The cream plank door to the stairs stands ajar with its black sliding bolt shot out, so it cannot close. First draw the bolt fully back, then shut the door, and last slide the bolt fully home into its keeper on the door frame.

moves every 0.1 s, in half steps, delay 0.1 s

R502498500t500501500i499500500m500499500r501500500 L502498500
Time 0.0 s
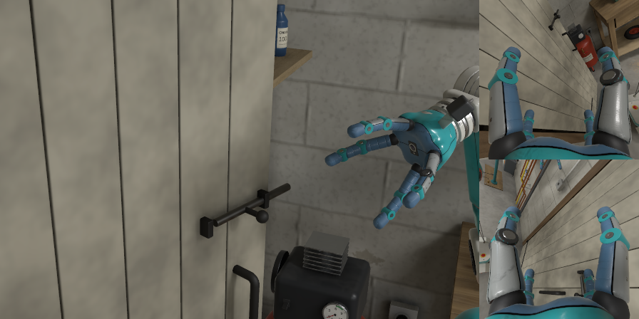C523 R543578427420538454451502587126t500427623i572500623m500572623r428500623e609626462 L463594332518537591598488486126t500573623i573500623m500427623r427500623e461638252

R495504507502504498500t500509500i491500500m500491500r509500500
R487514523506508497500t500512500i488500500m500488500r512500500
R477526539513514496500t500511500i489500500m500489500r511500500
R469536552517520494500t500508499i490500499m500490499r510500499
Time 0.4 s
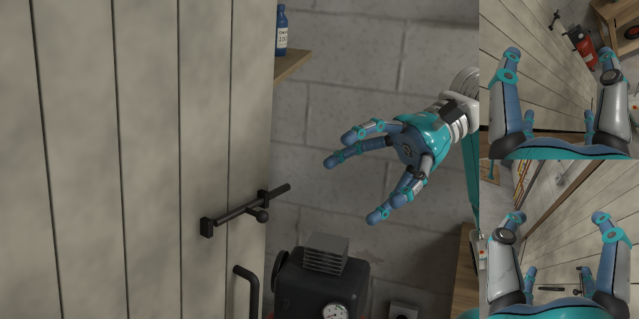C523 R540581432418542461457499590109t500439623i561500624m500561624r439500624e609627461 L463594332518537591598488486126t500573623i573500623m500427623r427500623e461638252

R464544560521524491500t500506500i490500500m500490500r510500500
R464548564523526491500t500505500i489500500m500489500r511500500
R467548564523528491500t500506500i488500500m500488500r512500500
R470550563521528491500t500507500i489500500m500489500r511500500
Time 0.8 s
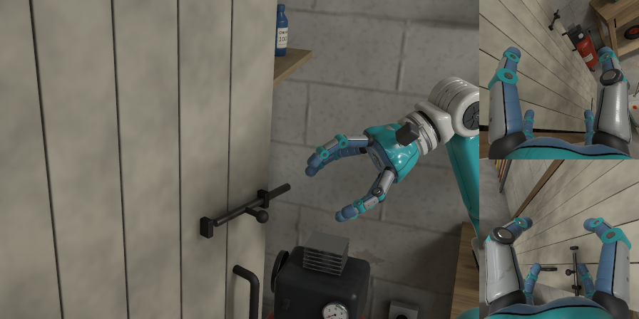C523 R532592446416551484474486595091t500446623i549500623m500549623r451500623e611629460 L463594332518537591598488486126t500573623i573500623m500427623r427500623e461638252

R474548559521528491500t500508500i489500500m500489500r511500500
R476546557523528491500t500508500i495500500m500495500r505500500
R481544554523526491500t500508500i495500500m500495500r505500500
R486544549523526491500t500508500i496500500m500496500r504500500
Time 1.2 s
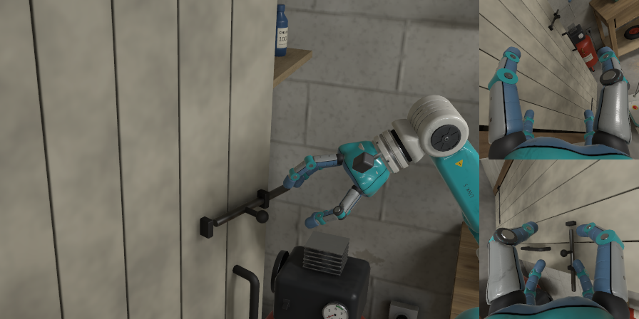C523 R526603459419557510491472595072t500455623i541500623m500541623r459500623e614630459 L463594332518537591598488486126t500573623i573500623m500427623r427500623e461638252

R490540543521526493500t500502500i494500499m500494499r506500499
R495534536519522492500t500512497i478500494m500478494r522500494e517496494
R499526526515518494500t500503499i496500499m500496499r504500499
R500516518511514495500t500514497i485500496m500485496r515500496
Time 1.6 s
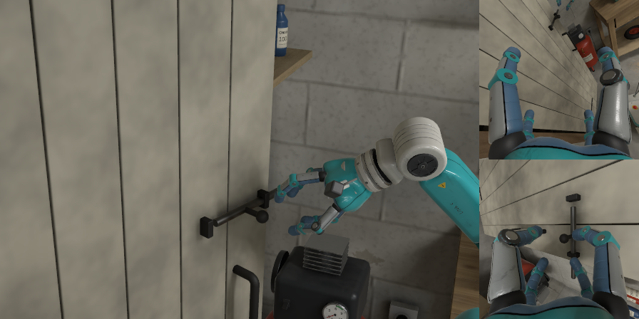C523 R525611468425559531505459591049t500465622i527500621m500527621r473500621e617630458 L463594332518537591598488486126t500573623i573500623m500427623r427500623e461638252

R501508510506510497500t500499501i510500502m500510502r490500502
R501502504i509500502m500509502r491500502
R502500500
Rt500497501
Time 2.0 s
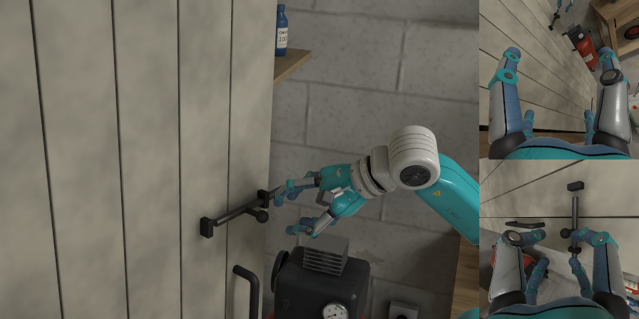C523 R525612469427559536508456589057t500464623i535500623m500535623r465500623e618629458 L463594332518537591598488486126t500573623i573500623m500427623r427500623e461638252

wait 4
R502496500
hold
hold
R500498500t500501500i499500500m500499500r501500500
R489500507t500505500i495500500m500495500r505500500
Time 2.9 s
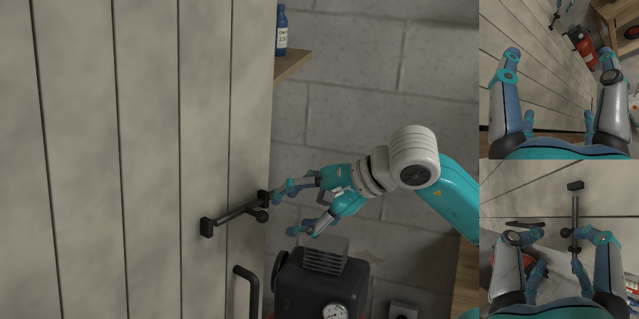C523 R525612469427559536508456589060t500463623i536500623m500536623r464500623e618629458 L463594332518537591598488486126t500573623i573500623m500427623r427500623e461638252

R478504513
R469510518t500505500i495500500m500495500r505500500
R465514520t500505500i495500500m500495500r505500500
R469514518t500505500i495500500m500495500r505500500
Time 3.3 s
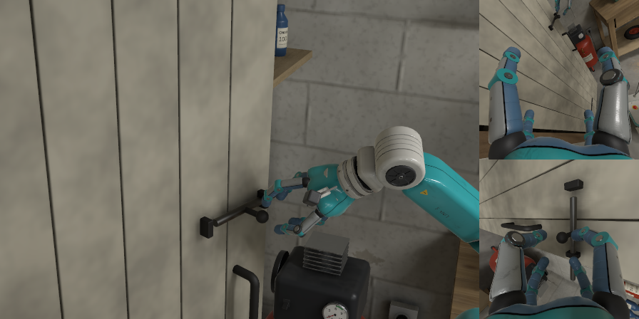C523 R519614473427559536508456589048t500469623i531500623m500531623r469500623e615627459 L463594332518537591598488486126t500573623i573500623m500427623r427500623e461638252

R476514515t500505500i495500500m500495500r505500500
R481512510t500505500i495500500m500495500r505500500
R487508506t500505500i495500500m500495500r505500500
R494502503t500505500i495500500m500495500r505500500
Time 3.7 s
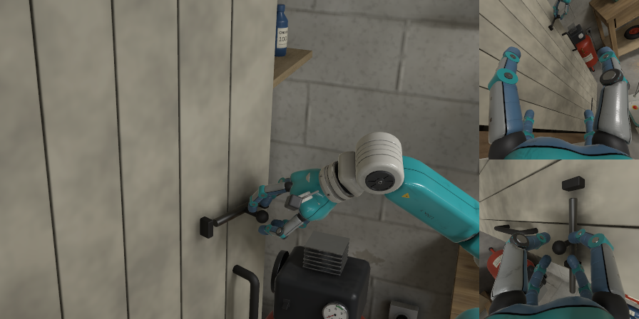C523 R514617476427559536508456589037t500475623i525500623m500525623r475500623e613627460 L463594332518537591598488486126t500573623i573500623m500427623r427500623e461638252

Rt500505500i495500500m500495500r505500500
Rt500505500i495500500m500495500r505500500
Rt500505500i495500500m500495500r505500500
Rt500505500i495500500m500495500r505500500
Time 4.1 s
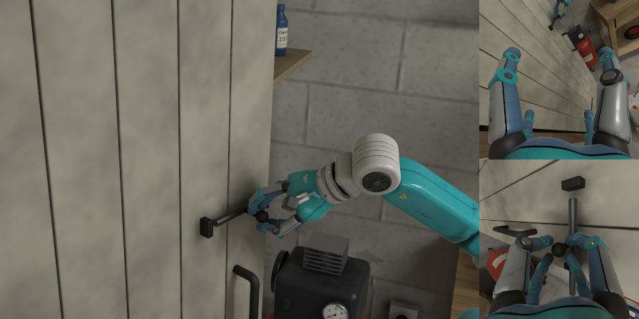C523 R514617476427559536508456589025t500481623i520500623m500520623r480500623e613627460 L463594332518537591598488486126t500573623i573500623m500427623r427500623e461638252

Rt500505500i495500500m500495500r505500500
Rt500500499i495500500m500495500r505500500
Rt500499499i497500500m500495500r505500500
Ri500500499m500495500r503500500
Rt500510496i488500494m500489494r511500494
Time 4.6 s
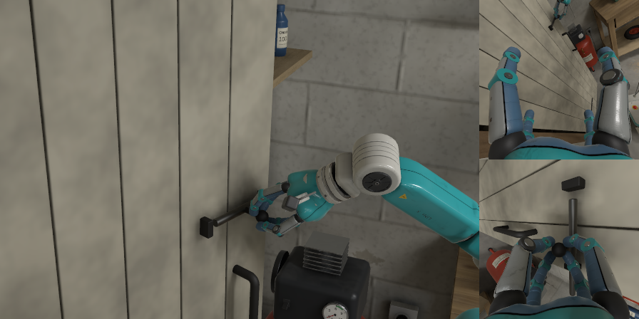C523 R514617476427559536508456589020t500481623i517500624m500515624r485500624e613627460 L463594332518537591598488486126t500573623i573500623m500427623r427500623e461638252

Rt500519492i476500486m500478486r522500486
Rt500519491i475500485m500478485r523500485
Rt500517492i477500487m500480487r521500487
Rt500516491
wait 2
R504494499
hold
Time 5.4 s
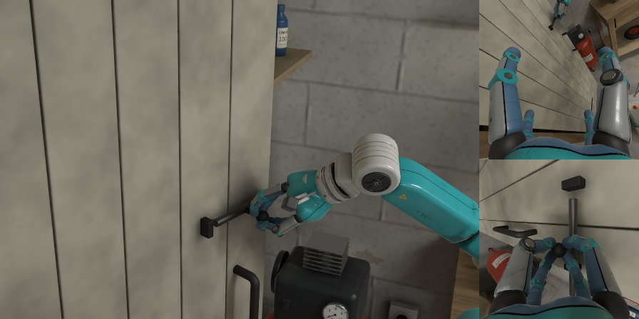C523 R514618476427559536508456589015t500484623i515500623m500513622r486500623e613627460 L463594332518537591598488486126t500573623i573500623m500427623r427500623e461638252

Rt500518490i476500486m500479486r522500486
R504494499t500520488i474500483m500476484r524500484
Rt500522486i471500480m500474481r527500481
Rt500523486i470500479m500473480r528500480
R499494494
R492494485
R481494473
R469494462 L499498496
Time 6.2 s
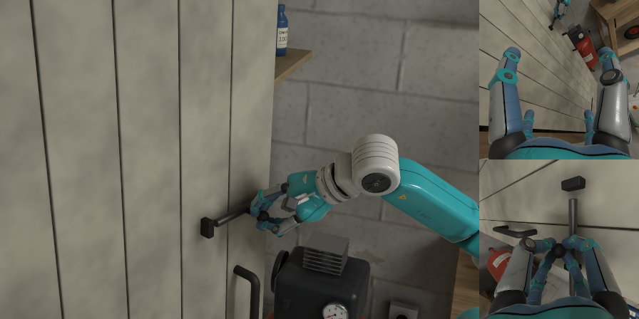C523 R513618475428559536509456589015t500485623i515500623m500513622r486500622e612626461 L463594333518538591598488486126t500573623i573500623m500427623r427500623e461638252

R463492457
R467494459
R472494466
R478494471
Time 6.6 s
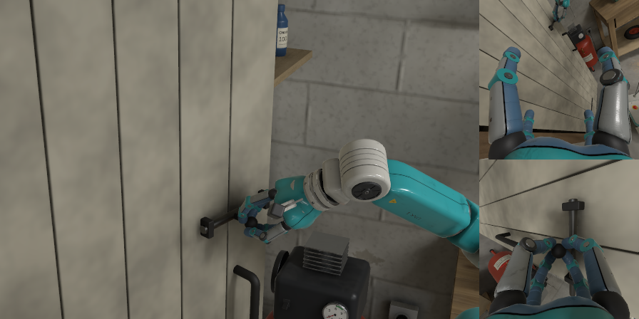C523 R507618469428559537509456589015t500485623i514500622m500513622r486500622e607622464 L463594332518538591598488486126t500573623i573500623m500427623r427500623e461638252

R481494475500496500500
R485494478t500522485i471501480m500473481r528501480
Rt500521486i471500479m500472479r529500479
hold
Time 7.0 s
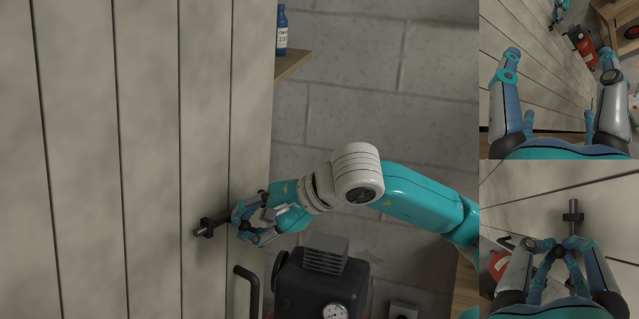C523 R506618467428559537509456589015t500485622i514500622m500514622r486500623e605621464 L463594333518538591598488486126t500573623i573500623m500427623r427500623e461638252

hold
R483492476
R479492473
R479492473
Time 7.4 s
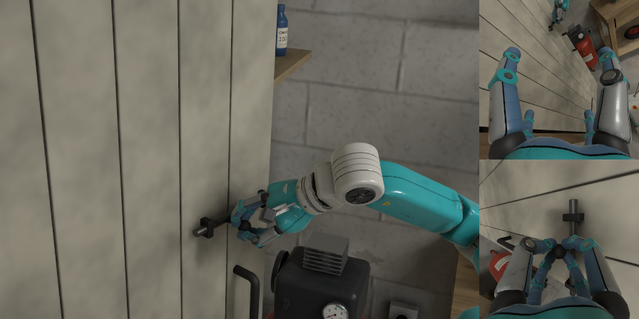C523 R506618467429559537510456589015t500486622i514500622m500515622r486500623e604620465 L464594333518538591598488486126t500573623i573500623m500427623r427500623e461638252

hold
hold
hold
R480492485500490502500
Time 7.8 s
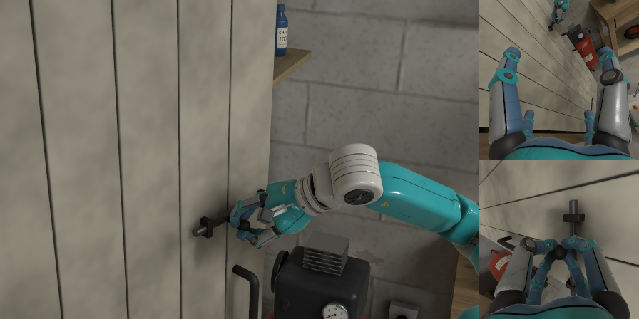C523 R505618467429559538511456589015t500487621i514500622m500516622r486500623e604620465 L464594333518538591598488486126t500573623i573500623m500427623r427500623e461638252

R476492499500488502500
R468492514500488502500
R462492527500486502500
R451492538500484502500e469502506
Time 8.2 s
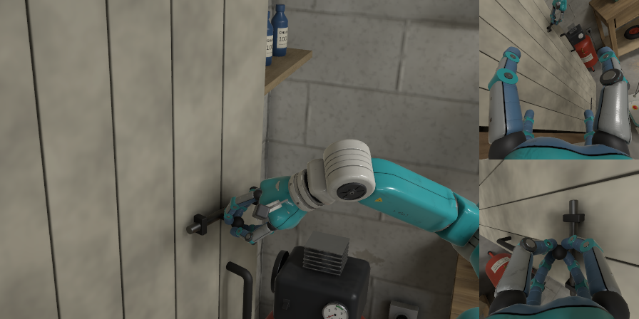C523 R501618472427559534506456589015t500487622i514500622m500515622r486500623e603621465 L463594332518538591598488486126t500573623i573500623m500427623r427500623e461638252

R442492543500482502500
R431494548500480502500
R425494549500480502500
R421494546500480500500 L499498496
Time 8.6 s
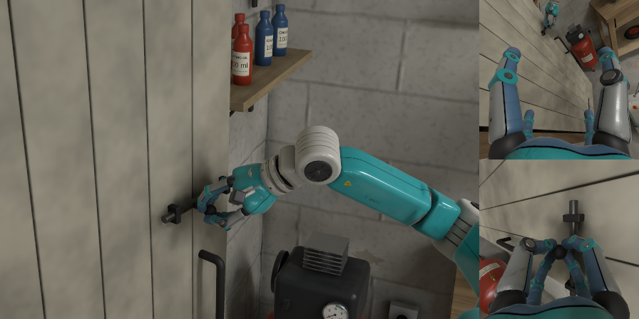C523 R488617483423559525495456590015t500486622i514500622m500515622r486500623e593620467 L463594332518538591598488486126t500573623i573500623m500427623r427500623e460638252

R422496542500480500500e421502504
R427496537500482502500e421504500
R434496528500484502500e426502496
R443496521500486500500e432498495
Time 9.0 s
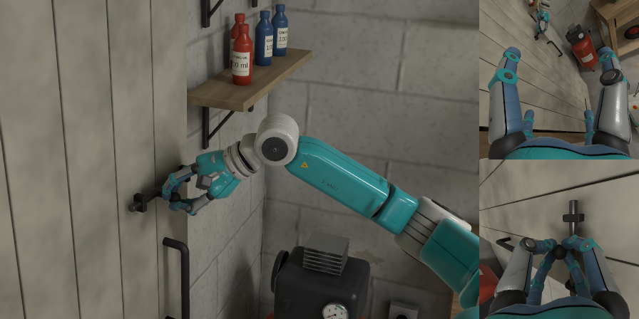C523 R473617493421558517486455588015t500487622i514500622m500515622r486500623e578620467 L463594332518538591598488486126t500573623i573500623m500427623r427500623e461638252

R452496514498486500500
R461496509498488500500
R469498502500490500500
R476498499
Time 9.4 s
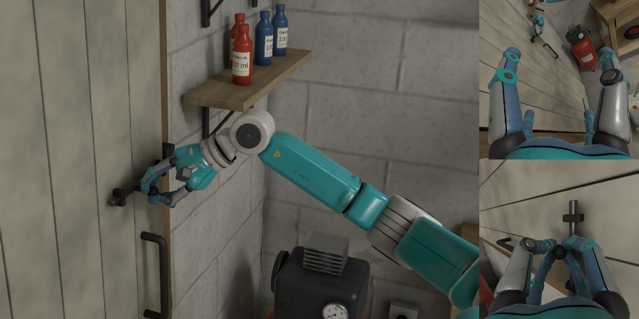C523 R465617498420559512480455587015t500487622i514500622m500515622r486500622e568619466 L463594332518538591598488486126t500573623i573500623m500427623r427500623e461638252

R480498495500494500500
R483498494498494500500
R485498492498494500500
R489498491
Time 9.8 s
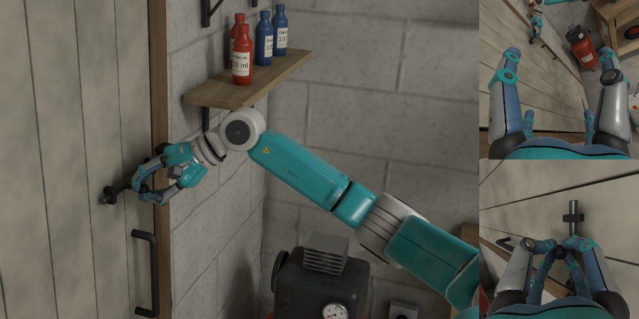C523 R462617500419558510479455587015t500487622i514500622m500515622r486500622e564618465 L462594332518538591598488486126t500573623i573500623m500427623r427500623e461638252

R493498489
R491498489
R491498489500494500500
hold
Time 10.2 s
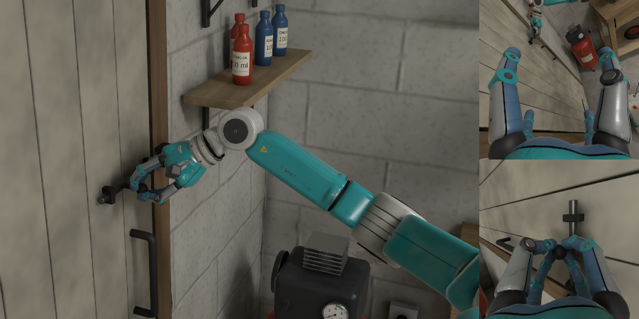C523 R462617500419558510478455587015t500487622i514500622m500515622r486500622e563618465 L463594332518538591598488486126t500573623i573500623m500427623r427500623e461638252

R491498489498496500500
R493498491
R500498502
R506498517
R515498536m500471481r528500480
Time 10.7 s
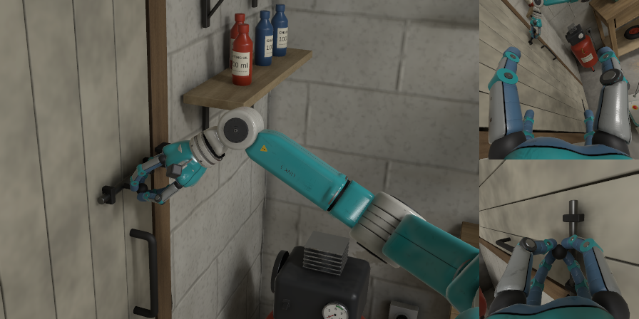C523 R462617500419558508477456587015t500486622i514500622m500514622r487500622e563618465 L463594332518537591598488486126t500573623i573500623m500427623r427500623e461638252

R525498554
R527498558t500521487i470499479m501473482r527499481
R524498551
R519498543
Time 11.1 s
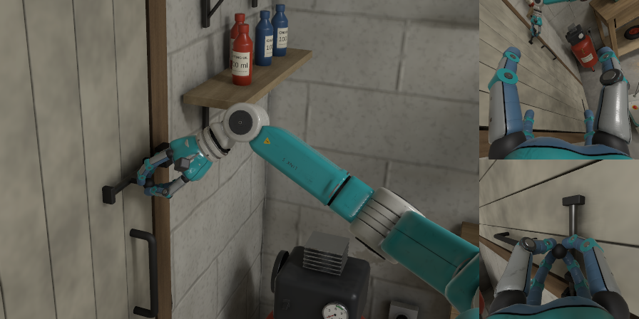C523 R465617508419558508477456587015t500485622i515500623m500514622r487500622e562615465 L463594332518537591598488486126t500573623i573500623m500427623r427500623e461638252

R515498536
R515498528i470499478m501473482r526499481
R515498526i469499478m501475484r525499482
R517494522i470500479m500478484
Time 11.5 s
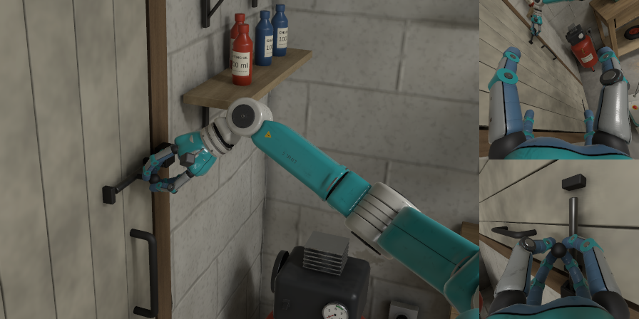C523 R465617512419559507476456587011t500484623i515500623m500509620r491500621e561614465 L462594331518537591598488486126t500573623i573500623m500427623r427500623e461638252

Rm500477483r523500482
hold
hold
R511494509t500512494i483500491m500488493r513500492
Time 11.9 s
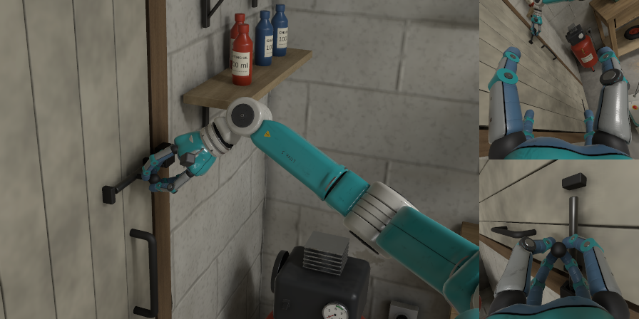C523 R465617512419558506475456586011t500484623i516500623m500509620r491500620e561614465 L462594331518537591598488486126t500573623i573500623m500427623r427500623e461638252

R504492499t500500499i499500500m500499500r500500501
R508490497t500498500i501500500m500501500r499500500
R519484494t500498500i503500500m500502500r498500500
R536476488t500498499i503500499m500503499r497500499
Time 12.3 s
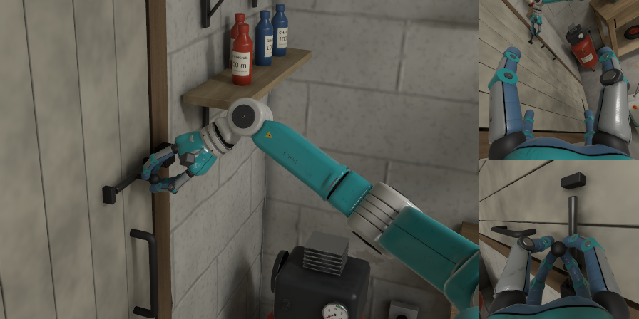C523 R467616512419559508477456587018t500480624i518500624m500511621r487500622e563614466 L462594332518538591598488486126t500573623i573500623m500427623r427500623e461638252

R553470483t500494499i507500499m500510500r491500499e549506510
R572472475t500485499i515500499m500520501r481500500e569510511
R583474464t500478500i522500500m500527502r473500502e590510510
R588476457t500481500i521500500m500525502r476500502
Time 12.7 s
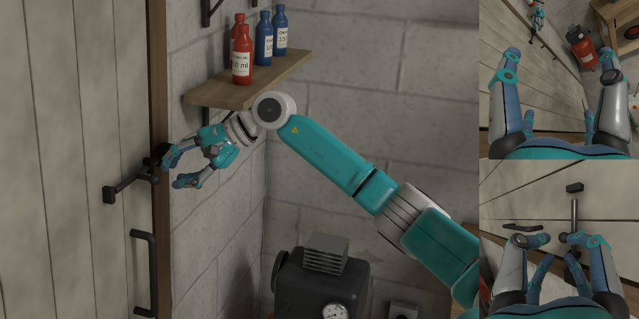C523 R480611506419559508477456587047t500467623i530500623m500527622r472500622e578615468 L462594332518537591598488486126t500573623i573500623m500427623r427500623e461638252

R587480453t500489500r484500501
R578484456500500500500i507500500
R570490461r496500500
R552492468
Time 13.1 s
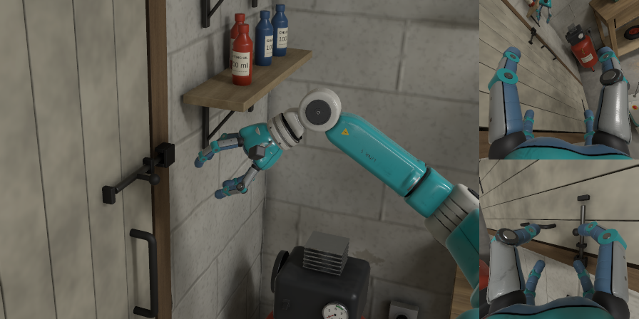C523 R497608497419559509477455587074t500456623i544500623m500543623r457500623e597615467 L463594332518537591598488486126t500573623i573500623m500427623r427500623e460638252

R537494479
R520496488
R509498495
hold
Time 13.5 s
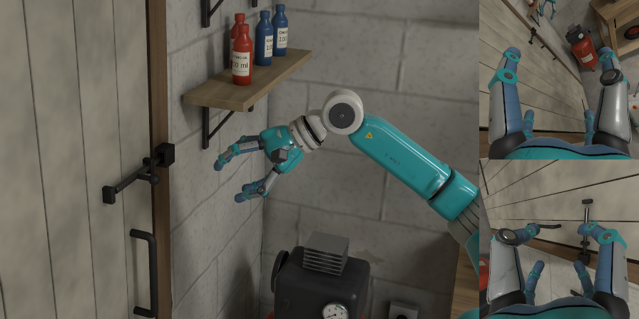C523 R502608494419559508477456587074t500456623i544500623m500544623r456500623e602616466 L463594332518537591598488486126t500573623i573500623m500427623r427500623e460638252

hold
hold
hold
R500498500
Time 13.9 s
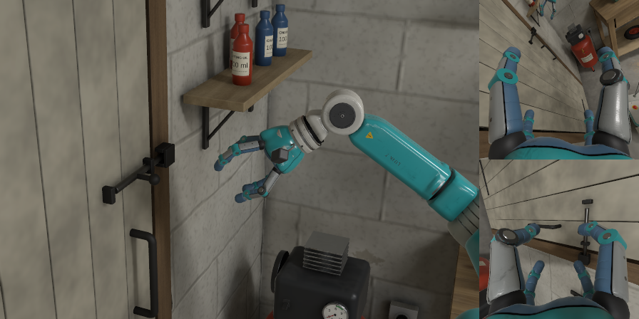C523 R502608494419559508477456587074t500456623i544500623m500544623r456500623e602616466 L463594332518537591598488486126t500573623i573500623m500427623r427500623e461638252

R500500500
hold
hold
hold
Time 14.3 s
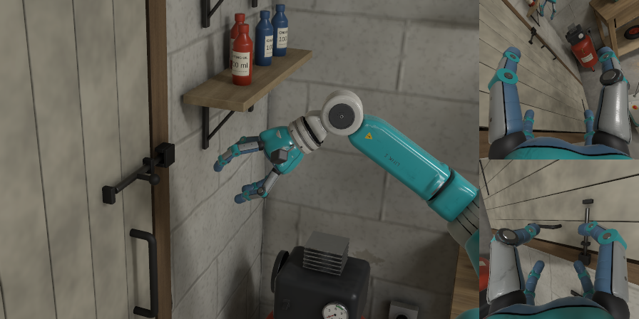C523 R502608494419559508477456587074t500456623i544500623m500544623r456500623e602616466 L463594332518537591598488486126t500573623i573500623m500427623r427500623e460638252

hold
hold
hold
hold
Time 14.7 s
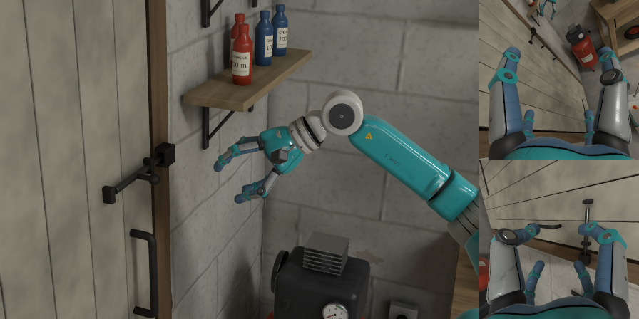C523 R502608494419559508477456587074t500456623i544500623m500544623r456500623e602616466 L463594332518537591598488486126t500573623i573500623m500427623r427500623e461638252

hold
hold
hold
hold
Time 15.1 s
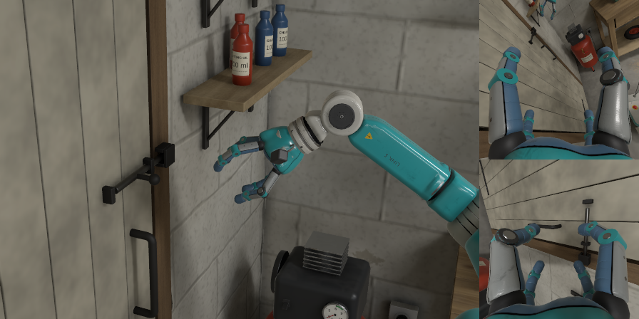C523 R502608494419559508477456587074t500456623i544500623m500544623r456500623e602616466 L463594332518537591598488486126t500573623i573500623m500427623r427500623e461638252

done
